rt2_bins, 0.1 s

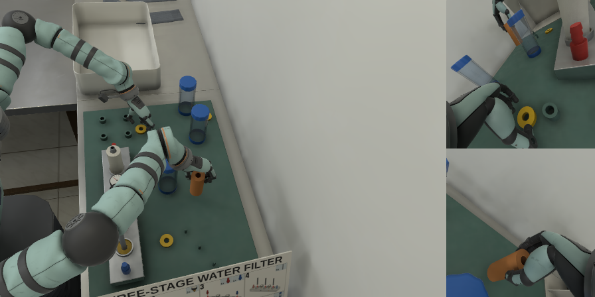R 627 38 140, 1 1 -100, 98 -21 1, 33, tips 13 16 105, 18 61 106, 3 61 105. L 492 329 27, -10 -12 -99, -77 64 0, 31, tips 13 -9 91, 13 -69 91, 5 -37 62. Base. Camera 459 -421 985, 25 52 -81, 96 -25 14

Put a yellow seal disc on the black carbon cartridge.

0 116 119 139 128 129 125 201 128 128 128 128 128 128 128 128 128 128 128 128 128 128 128 156 128 128 128 128 128 128 128 128 128 128 128 128
